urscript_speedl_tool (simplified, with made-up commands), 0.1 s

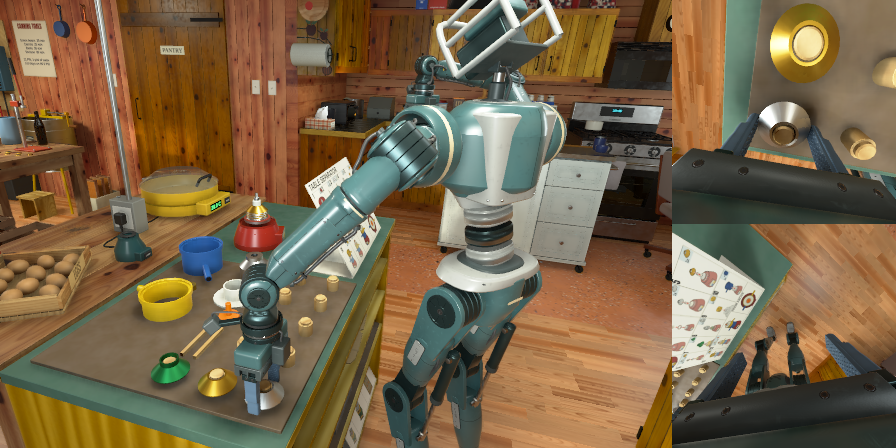R 289 191 1390, 0 100 0, 83 0 56, 110. L -110 536 563, 0 100 0, 28 0 96, 67. Base. Camera 566, 1 36 93, 100 -3 0

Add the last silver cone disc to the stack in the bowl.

right: speedl(in_tool([0.000, 0.000, 0.000, 0.00, 0.00, 0.00]), a=5)
right: rq_move(0)
left: speedl(in_tool([0.002, 0.001, -0.018, 0.00, 0.00, 0.00]), a=5)
left: rq_move(121)
set_base([0.000, 0.000, 0.00])
